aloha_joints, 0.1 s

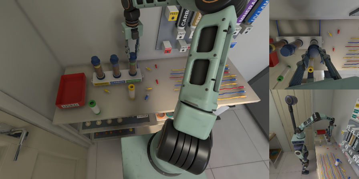R joints 30 49 58 86 -43 69 -158, 578 60 231, 0 0 -100, 24 -97 0, 38. Torso joints 438. Base. Head -8 57. Camera -11 126 741, 54 -7 -84, -13 -99 0
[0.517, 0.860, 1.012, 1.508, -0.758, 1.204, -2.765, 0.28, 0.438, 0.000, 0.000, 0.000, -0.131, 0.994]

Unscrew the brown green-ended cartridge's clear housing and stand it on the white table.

[0.518, 0.864, 1.013, 1.506, -0.761, 1.204, -2.778, 0.00, 0.438, 0.000, 0.000, 0.000, -0.131, 0.994]
